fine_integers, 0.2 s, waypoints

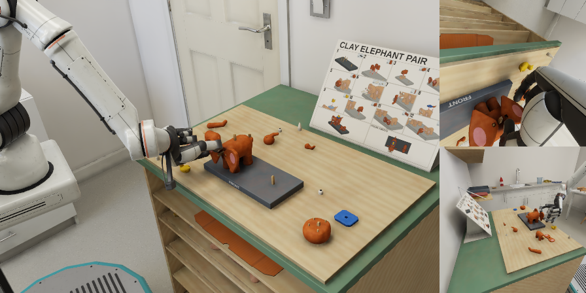R 556 -242 97, 96 -1 -27, -16 80 -58, 28, tips 23 32 155, 24 101 157, 9 64 90, -15 60 80, -31 59 73. Base. Camera 111 -1172 730, 38 77 -52, 86 -50 -11
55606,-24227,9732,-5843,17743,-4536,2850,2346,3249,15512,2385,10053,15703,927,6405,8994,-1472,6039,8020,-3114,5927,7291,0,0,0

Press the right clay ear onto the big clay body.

56215,-24148,9744,-5850,17734,-4541,1256,2399,4141,15237,2523,9142,15394,925,6369,9050,-1407,6022,8045,-3047,5921,7281,15,-14,1
